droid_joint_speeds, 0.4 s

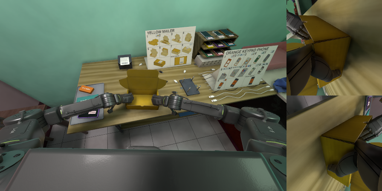R joints 46 47 -85 113 21 -39 -27, 468 -93 20, 70 -13 -70, -6 97 -24, 4, tips 13 31 104, 18 48 105, 3 46 104, -10 43 102, -23 44 92. L joints 41 50 -78 112 26 -34 -34, 478 116 21, 70 10 -70, 4 98 18, 6, tips 12 -30 104, 17 -49 104, 3 -48 104, -11 -46 102, -23 -47 92. Torso joints 754. Base. Head 1 57. Camera 120 1 611, 54 1 -84, 1 -100 0

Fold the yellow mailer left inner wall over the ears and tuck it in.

[0.01, 0.00, 0.00, 0.00, 0.01, 0.00, 0.00, 1.00, 0.000, 0.000, 0.000, 0.000, 0.000, 0.000, 0.000, 0.000, 0.000, 0.000, 0.000, 0.000, 0.000, 0.000, 0.000, 0.00, -0.01, 0.00, 0.00, -0.01, -0.03, 0.00, 1.00, 0.001, -0.005, -0.002, 0.000, 0.002, 0.001, 0.000, 0.000, 0.000, 0.001, -0.002, 0.001, 0.000, 0.000, 0.000, -0.001, 0.000, 0.000, 0.000, 0.00, 0.00]
